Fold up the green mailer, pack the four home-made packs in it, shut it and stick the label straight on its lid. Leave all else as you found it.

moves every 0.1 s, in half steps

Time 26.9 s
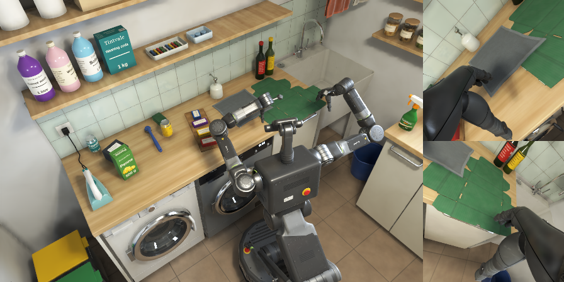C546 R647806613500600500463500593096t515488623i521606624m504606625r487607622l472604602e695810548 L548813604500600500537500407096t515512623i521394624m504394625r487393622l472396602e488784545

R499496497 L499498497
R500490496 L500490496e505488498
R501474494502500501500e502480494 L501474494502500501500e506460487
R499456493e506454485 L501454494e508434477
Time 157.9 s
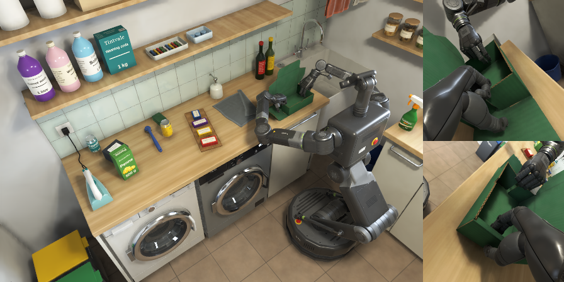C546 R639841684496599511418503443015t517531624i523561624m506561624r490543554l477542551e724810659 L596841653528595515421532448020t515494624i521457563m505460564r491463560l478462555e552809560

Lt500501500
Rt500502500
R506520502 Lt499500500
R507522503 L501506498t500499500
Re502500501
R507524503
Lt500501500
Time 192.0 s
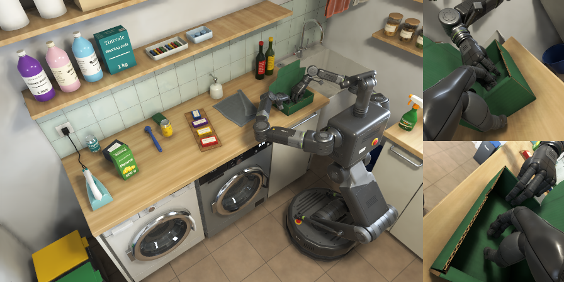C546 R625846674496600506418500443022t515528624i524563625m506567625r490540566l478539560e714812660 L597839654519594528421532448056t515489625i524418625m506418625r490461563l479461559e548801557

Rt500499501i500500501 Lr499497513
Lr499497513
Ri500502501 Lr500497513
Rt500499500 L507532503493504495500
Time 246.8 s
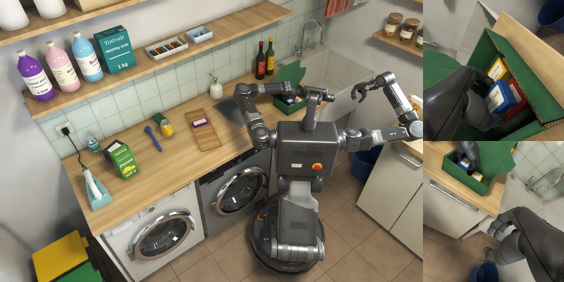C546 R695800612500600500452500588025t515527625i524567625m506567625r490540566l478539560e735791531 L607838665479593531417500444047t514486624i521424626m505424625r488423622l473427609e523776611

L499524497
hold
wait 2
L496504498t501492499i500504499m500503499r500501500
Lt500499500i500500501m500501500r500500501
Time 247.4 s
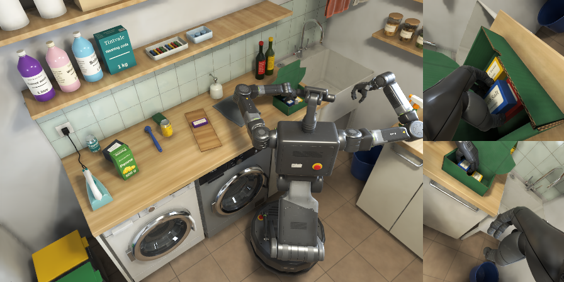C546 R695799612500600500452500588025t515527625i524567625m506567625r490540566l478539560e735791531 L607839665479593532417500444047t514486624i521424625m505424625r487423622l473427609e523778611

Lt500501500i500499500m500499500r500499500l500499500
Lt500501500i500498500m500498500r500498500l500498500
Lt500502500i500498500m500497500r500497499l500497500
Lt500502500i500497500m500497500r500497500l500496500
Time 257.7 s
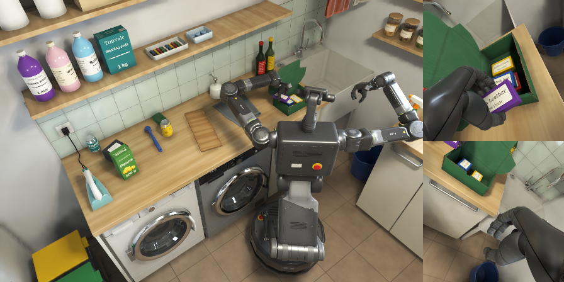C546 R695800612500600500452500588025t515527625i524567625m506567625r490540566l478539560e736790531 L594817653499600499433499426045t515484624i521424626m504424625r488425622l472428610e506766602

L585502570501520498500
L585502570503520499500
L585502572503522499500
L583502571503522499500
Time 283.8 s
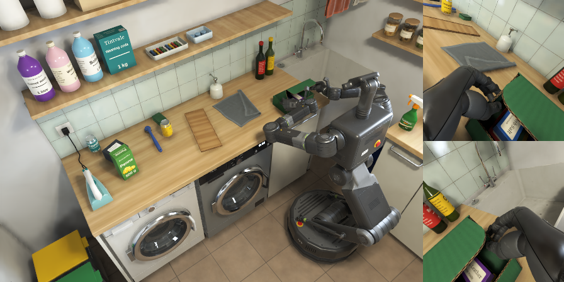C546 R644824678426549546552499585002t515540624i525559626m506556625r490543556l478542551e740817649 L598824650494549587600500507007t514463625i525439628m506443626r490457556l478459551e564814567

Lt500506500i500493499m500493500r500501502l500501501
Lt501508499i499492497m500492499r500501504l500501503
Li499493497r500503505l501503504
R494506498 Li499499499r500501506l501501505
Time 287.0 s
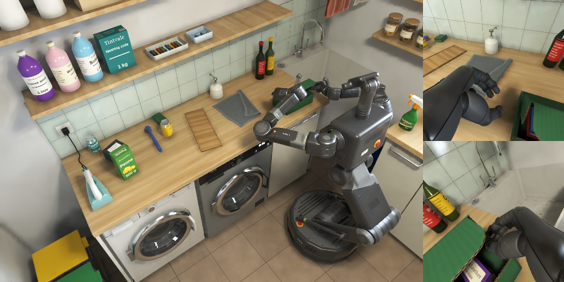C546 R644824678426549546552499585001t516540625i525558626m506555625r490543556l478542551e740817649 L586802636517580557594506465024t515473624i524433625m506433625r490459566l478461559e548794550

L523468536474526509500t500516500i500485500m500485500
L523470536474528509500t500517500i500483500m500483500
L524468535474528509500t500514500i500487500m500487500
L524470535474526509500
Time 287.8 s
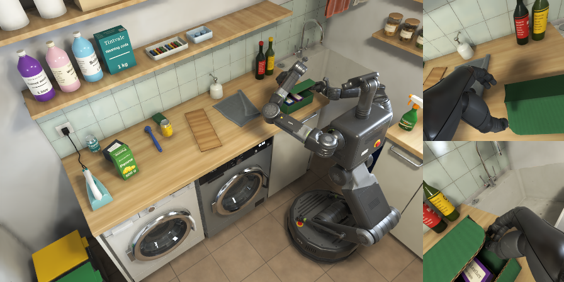C546 R644824678426549546552499585001t516540625i525558626m506555625r490543556l478542551e740817649 L596792649520596519575497434069t515496624i524411625m506411625r490459566l478461559e562777568

L554504541475526507500e559452545
L564514543475526507500
L568522545475526507500
Re502500501 L567526542475526507500e584484552
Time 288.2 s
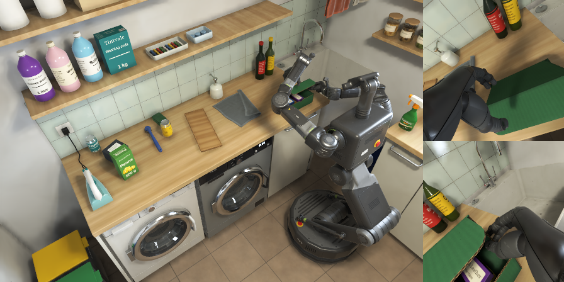C546 R644824678426549546552499585001t516540625i525558626m506555625r490543556l478542551e740817649 L610795658516599495561486422069t515496624i524411625m506411625r490459566l478461559e576771579

L553532534477520503500e575482539
L540538524478514499500e563488530
L519540512481508494500e543494521
Rt500511496m501498499 L507540505484504491500e524502510
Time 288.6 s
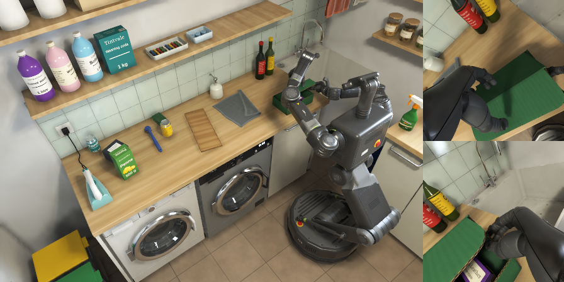C546 R644824678426549546552499585001t516540625i525558626m506555625r490543556l478542551e740817649 L618801663514597479552475418069t515496624i524411625m506411625r490459566l478461559e589768585

L498524499e508500506
hold
L500498496500500500500
hold
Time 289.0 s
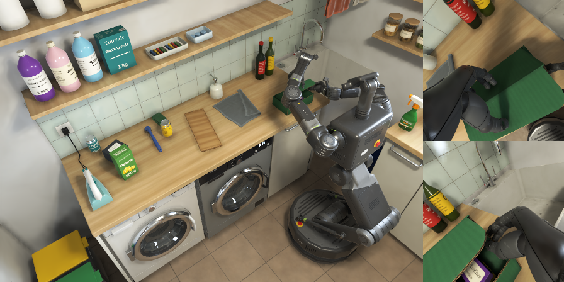C546 R644824678426549546552499585001t516540624i525558626m507556625r490543556l478542551e740817649 L619806664517595473550468420070t515496624i524411625m506411625r490459566l478461559e590768586

hold
Rt500505499i498494498m500499500
Rt500501500i500501500m500500501 L499498497
Rt500499500m500501500
Rt500499500i500501500m500502500
Rt500498499i500501499m500503499
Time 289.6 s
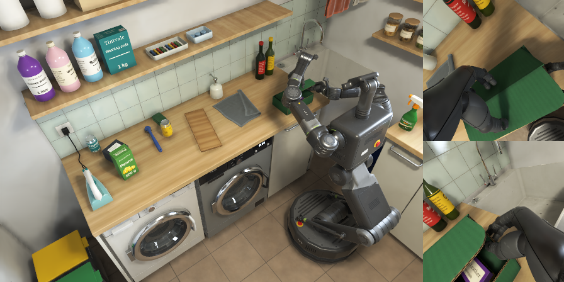C546 R643825678426550545551500586006t516538625i525561627m507557625r490543556l478542551e740817649 L619806664517595473550468420070t515496624i524411625m506411625r490459566l478461559e590768586

Rt500497500i500502500m500503500
Rt500491500i500507499m500508500r500499502l501498502
Rt499491500i499507499r500497504l500499503
Ri499504499r500498506l501498505
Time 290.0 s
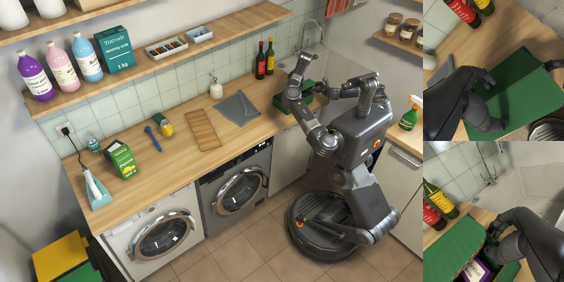C546 R643825678426550544551500586019t516531625i525566626m507564625r490541558l478541553e740817649 L619806664517595473550468420070t515496624i524411625m506411625r490459566l478461559e590768586

Ri499500500r500499503l500499503
Ri499498500m499500500r500500502
Rr500500502l500500502
R507494490e509490500
R520492480r500500502
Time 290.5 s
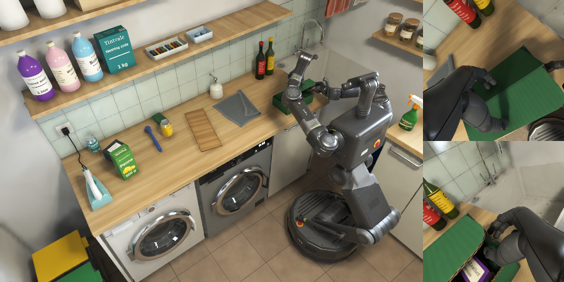C546 R644825677426550544551500586022t515529624i524566625m506565625r490540564l478540557e740816649 L619805664517595473550468420070t515496624i524411625m506411625r490459566l478461559e590768586

R537486479r500500502l501500502
R550484489500498500500r500500502
R553480508499492497500
R547476523496486494500r500500501l500499501 Lt501499500
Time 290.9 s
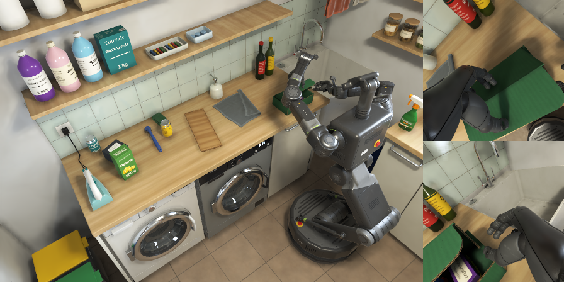C546 R654822677425551541548500588022t515529624i523566625m506565625r490540566l479540559e751811646 L619806664517595473550468420070t515496624i524411625m506411625r490459566l478461559e590768586

R535472535493478491500
R519468541492470488500
R511468546493464486500 Lt501499501
R506468546492462483500
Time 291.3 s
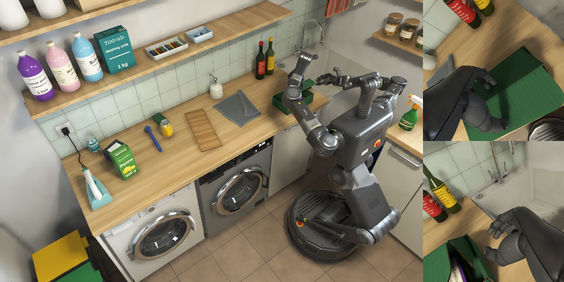C546 R658817685423560522529501596022t515529624i523566625m506565625r490540566l478539560e763801641 L619806664517595473550468420069t515495625i524411625m506411625r490459566l478461559e590768586

R499470548492462483500
R488472547491462485500
R471478546491462485500
R453486547491462485500e444502539 Lt500500499
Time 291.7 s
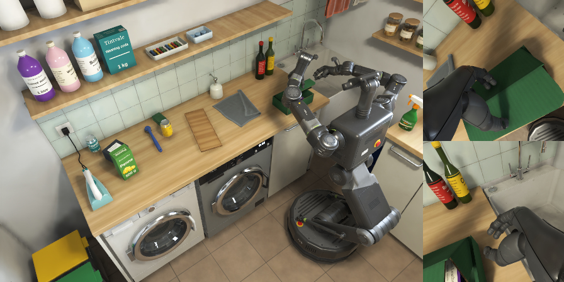C546 R656813693426568501507506600022t515529624i523566625m506565625r490540566l478539560e762798642 L619806664517595473550468420069t515495625i524411625m506411625r490459566l478461559e590768586

R437492545494462484500
R428494545494462484500
R425498542492462483500
R423500541491464485500
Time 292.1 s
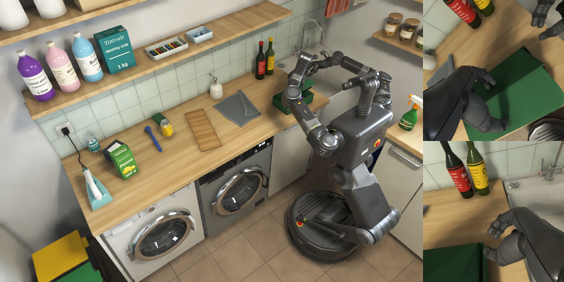C546 R641812703438575475478514597022t515529624i523566625m506565625r490540566l478539560e744799652 L619806664517595473550468420070t515496624i524411625m506411625r490459566l478461559e590768586

R418510528493466486500
R412522512495468487500
R407534493497474488500 Lt500500501
R402544479496476489500
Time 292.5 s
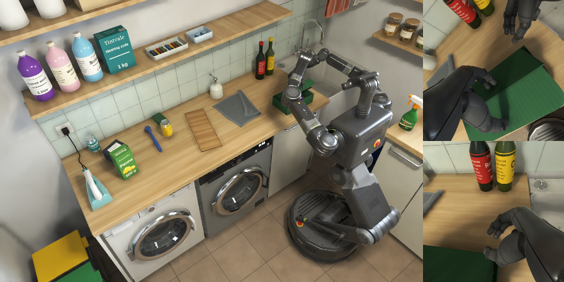C546 R623818704452578460459521589022t515529624i523566625m506565625r490540566l478539560e721799658 L619806664517595473550468420070t515496624i524411625m506411625r490459566l478461559e590768586

R397550471495478491500e397502501
R396552468495478491500
R418540473499484493500
R459518484500492496500
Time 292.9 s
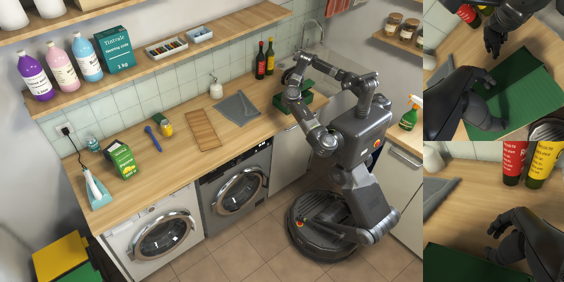C546 R605827699463579451449526582022t515529624i523566625m506565625r490540566l478539560e700799657 L618806664517595473550468420070t515496625i524411625m506411625r490459566l478461559e590768586

R492502494
hold
Lt500501499
Lt500496500i500503500m500503500
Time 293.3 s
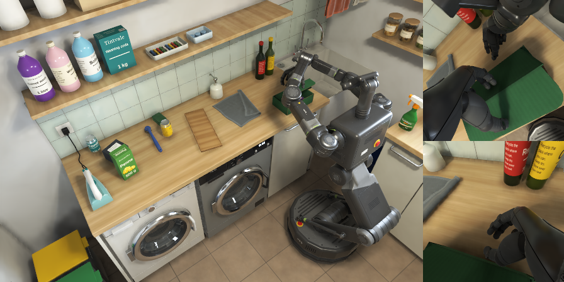C546 R605827699463579451449526582022t515529624i523566625m506565625r490540566l478539560e699799657 L619805664517595473550469420070t515496624i524411625m506411625r490459566l478461559e590768586

Lt500491500i500505500m500506500r500500497l501500497
R497496497 Lt500490500m500505500
Lt500494500i500501500m500503500r500500497
Lt500499500m500501500r500500497l501499498
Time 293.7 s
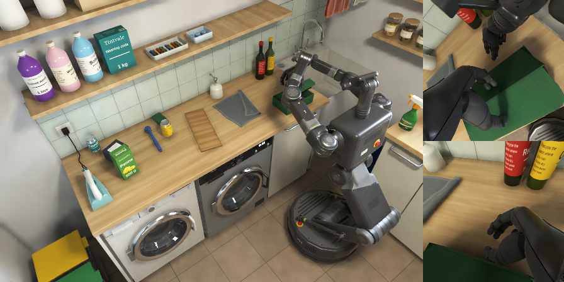C546 R605827699463579451449526582022t515529624i523566625m506565625r490540566l478539560e699799657 L619805664517595473550469420061t515489625i524414625m506413625r490459562l479461556e590768586

R500496496 Lt500502500i500498500l500499498
Lt500503500m500499500r500499498
Lt500503500i500498500r500499500
R502500496 Lt500503500r500500501l500500501
R502516494 Lr500501502l500501502
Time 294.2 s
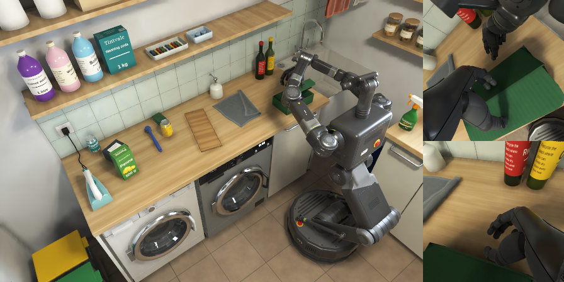C546 R605828699463579452449526582022t515529624i523566625m506565625r490540566l478539560e699799657 L619805664517595473550469420066t515492625i524412625m506412625r490459561l478460555e590768586

R504532491 L500500496502500501500t500502500r500501502
R506536487 L502506494508500506500r500500502l501501502
R508528486 L504514491517500512500i500499500r500500502
R505514489 L505518489520500513500t500501500
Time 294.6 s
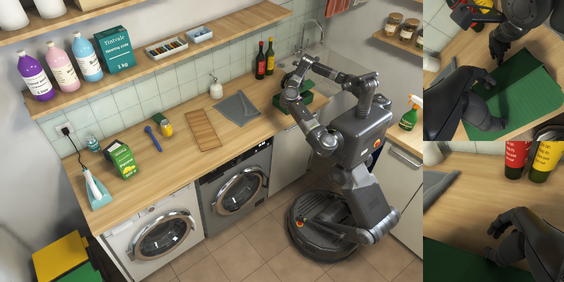C546 R606834697463579452449526582022t515529624i523566625m506565625r490540566l478539560e701803657 L619807663512597481552477417067t515494625i524412625m506412625r490460564l479461557e587768584

L502520490523500512500t500498500i500506500m500505500l500500501
R500498496 L501520494521500511500t500501500i499500500m500499500
L500520496519500511500t500502500i500498500r500500502l500500502
L498520499517500512500t501501500i500496500m500496500
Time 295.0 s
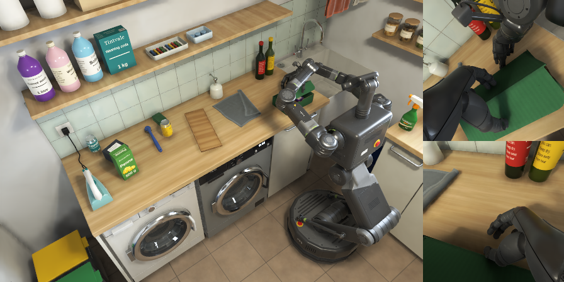C546 R606835697463579451449526582021t515529624i523566625m506565625r490540566l478539560e702804657 L619812663504600494553493415070t515497624i524412625m506411625r490460565l479461559e582769582

Rt500499500 L497520503515500511500m500499500
L494518504512500507500
L494518504510500507500
L493518506t501497500
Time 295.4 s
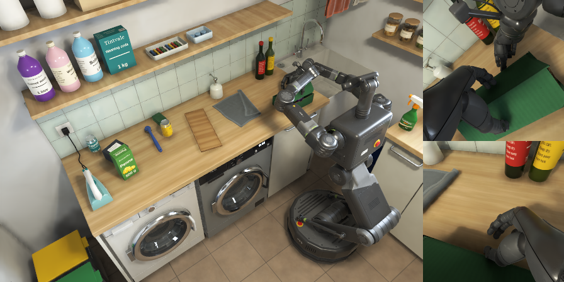C546 R606835697463579451449526582021t515529624i523566625m506565625r490540566l478539560e702804657 L618815664499600502553502415073t515499624i524411625m506411625r490460566l479461560e580771581

Rt499498500 L492518509506498502500t501496500
L491518511t501494500
L491516511502500501500
Rt499497501 L492510508t501493501
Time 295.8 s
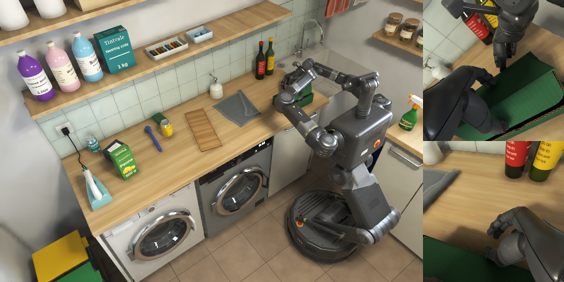C546 R606835697463579451449526582021t515529624i523566625m506565625r490540566l478539560e702804657 L617819667498600503553504415073t515498624i524411625m506411625r490460566l479461560e580773582

Lt501493501
hold
Lt501492501
Lt501492501
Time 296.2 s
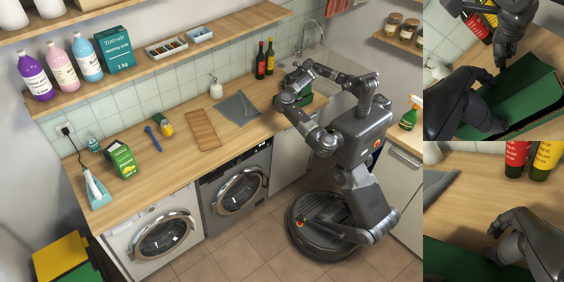C546 R606835697463579451449526582022t515529625i523566625m506565625r490540566l478539560e702804657 L617819667498600503553504415072t515497624i524411625m506411625r490460566l479461560e580773582

L499504497505500504500t501492501
Rt499497500 L501512494514500508500
L503520488520500513500t501492500e490500493
L504522486524500515500
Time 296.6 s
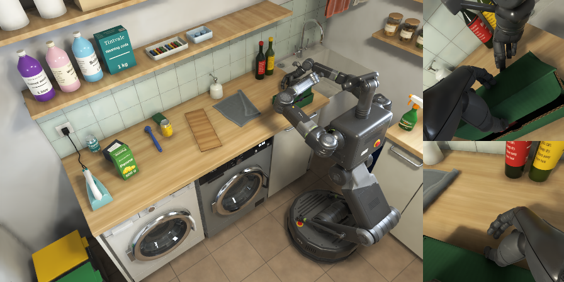C546 R606835697463579451449526582022t515529624i523566625m506565625r490540566l478539560e702804657 L618822666492599513552515416070t515495624i524411625m506411625r490460566l479461560e579774581

L506520485524498515500
L507520483524498515500
Rt499496501 L506514485519500512500
L502508490510500507500t501496500i500501500
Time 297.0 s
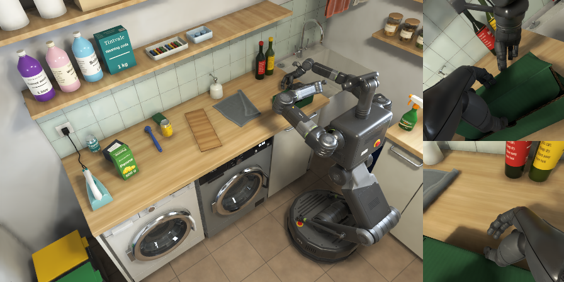C546 R606835697463579451449526582022t515528624i523566625m506565625r490540566l478539560e702804657 L619825664484595526550531419068t515493624i524410625m506410625r490460566l479461560e578774581

Lt501497500
Li500502500m500502500
Lt501499501
hold
L498498499494500498500i500502501
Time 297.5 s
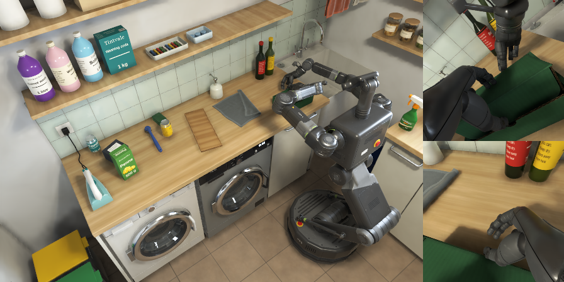C546 R606835697463579451449526582023t515528625i523566625m506565625r490540566l478539560e702804657 L619825663484595527550531419068t515493625i524410625m506410625r490460566l479461560e577775581

Rt500497500 L498498499482498490500t501500500m500502500
L499500497474498484500
L500506496471500481500t500498500
L500512496471500481500e505504504
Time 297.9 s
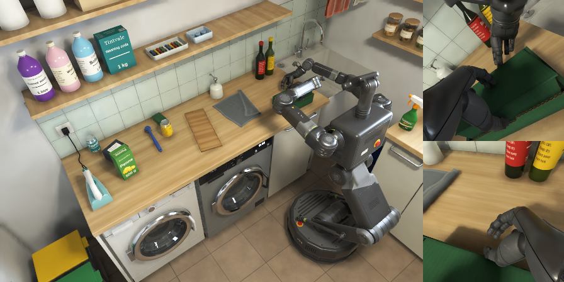C546 R606835697463579451449526582023t515528624i523566625m506565625r490540566l478539560e702804657 L619825663493599511552513416069t516494625i524411626m506409625r490460566l479461560e578775581

Rt499497500 L500512496471500481500t499500500i499502500m500504501
L499510497470500483500t499501500
Rt499498500 L499512497472500484500
L498510499480500487500i500499500
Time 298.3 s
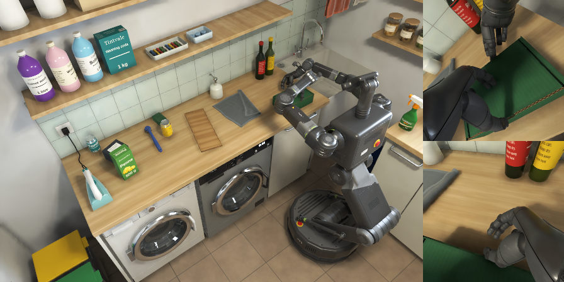C546 R606835697463579451449526582023t515527624i523566625m506565625r490540566l478539560e702804657 L619827662504600493553492415069t515495625i523412626m506410625r490460566l479461560e579776582

Lm500504500
Rt499499500
Li501498499
hold
R501492498t500499500 L500500496t500499500i501501500m500505500
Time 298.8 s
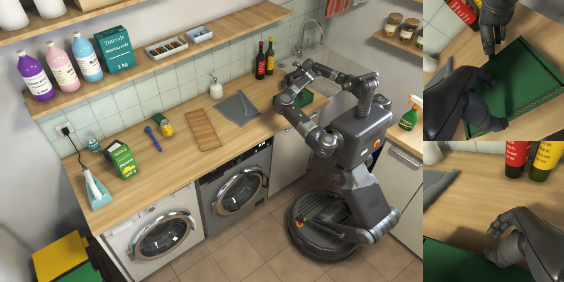C546 R606835697463579451449526582023t515527624i523566625m506565625r490540566l478539560e702804657 L619827662506599492553490416068t515495625i524411625m506413625r490460566l479461560e580777583

R499474502 L497480492t500493499i500507500m500509500
R499454506t500500501 L489456484t500490499i500513500m500512500
R510440507t500501500 L477436473t500489500i500512500m500512500
R528436506 L464432456t500489500i500512500m500505500
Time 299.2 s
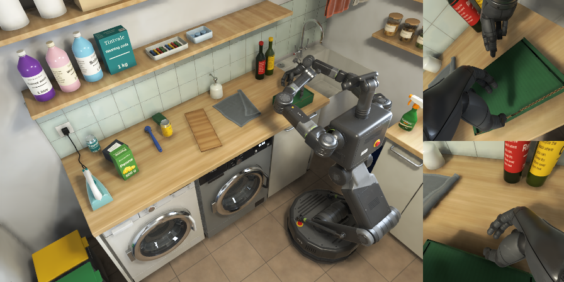C546 R607828698463579451449526582023t515527625i523566625m506565625r490540566l478539560e701800657 L618820660506599491553489416047t515486624i524422625m506425625r490460566l479461560e578774581

R556436507t500501500 L450438444504500502500t500490500i500505500m500505500e446466453
R573434508502498501500 L439448434507500505500t500497500i500505500e438468438
R581436505502496501500 L432464427510498507500t500497500
R576440500504494502500 L427476422513498510500t500498500m500502500
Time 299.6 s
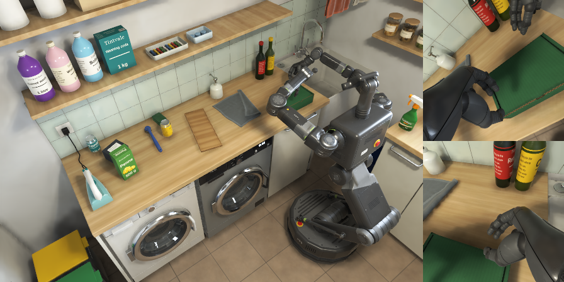C546 R620815700463580452448525582023t515528625i523566625m506565625r490540566l478539560e711796658 L606810648503600495553494416033t515478624i524430625m506430625r490460566l479461560e565768569

R561450494509486504500 L422484423515498511500t501486497i499507499m500507498r500500498l500499498
R549460487515480506500e548492499 L421486422517498512500t500498500i500501500m500502500r499500500l501500500
R537472479518474508500e545498498 L421488422517498512500i500499500m500498500r500500501l500500501e440502402
R532474477519470511500 L421488422517498512500t499506501m500496501r500500501l500500501e445506396
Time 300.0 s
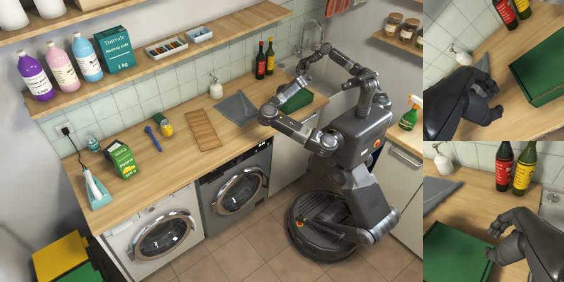C546 R631807698466582455438516576022t515528625i523566625m506565625r490540566l478539560e722794658 L590808633495600507554509416025t515473624i524432625m506433625r490460566l479461559e551768550

R528476475521468511500 L422486423517498512500e451512392
R530476476521470511500 L421488420517498512500e460516387
R531478474522470510500 L421488420517498512500
R531478474522470510500 L422490423517498512500
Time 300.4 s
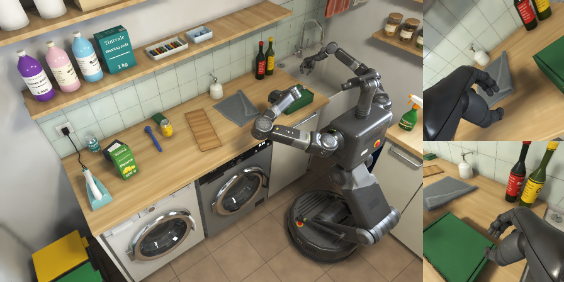C546 R637803694469586460422500563022t515528625i523566625m506565625r490540566l478539560e729796657 L574805618487597519554523419030t515476624i524431625m506431625r490460566l479461560e543771527

R530474476524468510500 L422488423517498512500
R530476476521468511500 L422490423517498512500
R531476474521470511500 L422488423517498512500
R532478477522470510500 L428490430517498512500
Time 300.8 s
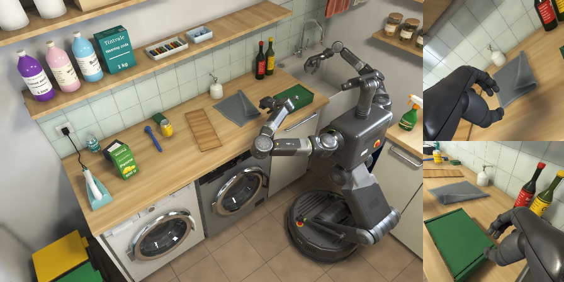C546 R643799689470590468411485543022t515528625i523566625m506565625r490540566l478539560e735797656 L557803604479593531553537423030t515476624i524431625m506431625r490460566l479461560e541779502

R531476474522470510500 L455492454
R530478476522470510500 L484496482
R532480477521468511500
R533480479521468511500
